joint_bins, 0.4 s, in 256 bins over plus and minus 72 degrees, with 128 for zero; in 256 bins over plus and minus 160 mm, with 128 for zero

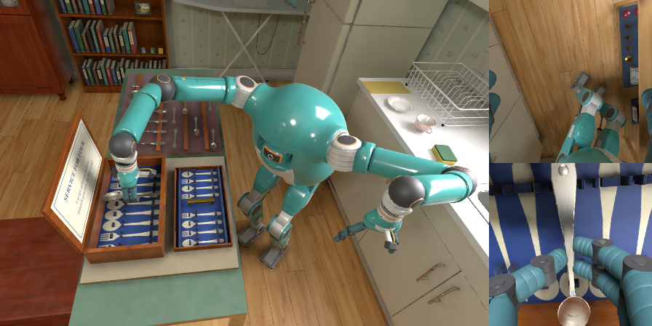R joints 124 58 -88 68 103 -88 -12, 639 -218 68, 3 -2 -100, 65 76 0, 2, tips 0 -10 145, 12 9 146, -12 8 146. L joints 122 126 -68 120 -62 108 -28, 319 440 186, -1 0 -100, 57 -82 -1, 126, tips 0 75 145, 12 -74 147, -12 -74 147. Torso joints 366. Base. Camera 897 403 914, -56 -40 -73, -66 74 10

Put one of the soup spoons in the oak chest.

126 128 124 129 129 134 128 0 128 128 128 128 128 128 128 128 128 128 128 128 128 128 128 128 255 128 128 128 128 128 128 128 128 128 129 128 128 128
